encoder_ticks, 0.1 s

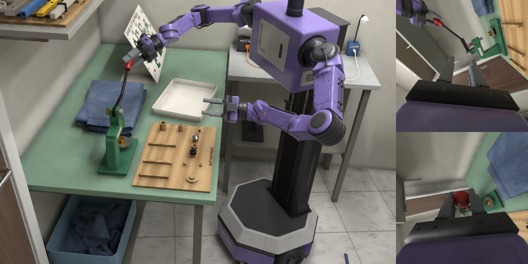R joints 56 63 120 114 12 55 119, 646 -235 280, 90 15 -40, -35 -27 -90, 34. L joints 62 57 69 135 -77 71 -39, 436 58 197, 86 -50 3, 35 55 -76, 36. Torso joints 796. Base. Camera 1031 1259 1027, -35 -74 -58, -91 41 3
2689,2760,3419,3348,2186,2670,3407,34,2748,2693,2832,3579,1173,2857,1605,36,796,0,0,2048

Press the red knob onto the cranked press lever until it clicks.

2692,2756,3417,3347,2184,2675,3405,25,2748,2693,2831,3579,1172,2857,1605,36,796,0,0,2048
